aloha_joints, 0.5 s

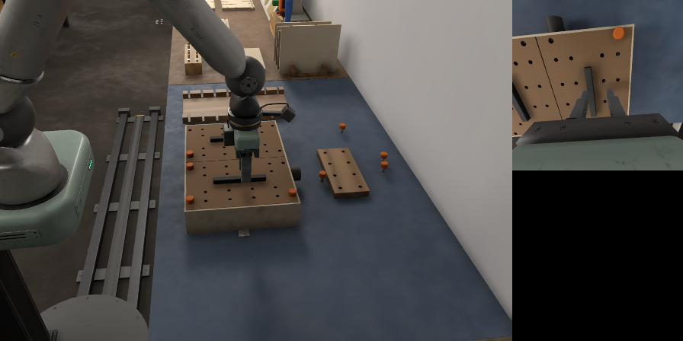R joints 5 27 5 115 -4 38 4, 496 -10 869, -1 0 -100, -2 -100 0, 34. Torso joints 483. Base. Camera 402 -780 1458, 12 79 -60, 99 -14 1
[0.095, 0.477, 0.089, 2.008, -0.067, 0.667, 0.061, 0.31, 0.483, 0.000, 0.000, 0.000]

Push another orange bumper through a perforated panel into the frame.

[0.009, 0.705, 0.085, 1.585, -0.073, 0.857, 0.128, 0.31, 0.483, 0.000, 0.000, 0.000]
